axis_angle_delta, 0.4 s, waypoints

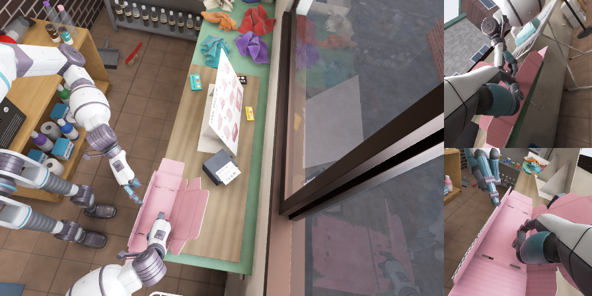R 571 -76 846, -14 1 -99, 18 98 -2, 0, tips 44 96 117, 39 136 149, 8 50 80. L 440 100 873, 39 -8 -92, -59 74 -31, 0, tips 44 -96 117, 38 -140 148, 7 -50 80. Base. Camera 734 -185 1949, 3 44 -90, 98 14 11

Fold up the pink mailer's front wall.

right position: -0.2 -0.2 -0.9; rotation: -0.98 0.13 0.11 3.2; thumb: 0.0 0.0 0.0; index: -0.1 -1.2 0.4; middle: 0.0 0.0 0.0
left position: -4.2 3.8 -1.5; rotation: -0.24 -0.95 0.18 3.7; thumb: 0.0 0.1 0.1; index: 0.1 0.5 0.2; middle: 0.0 0.0 0.0
base: 0.0 0.0 0.0
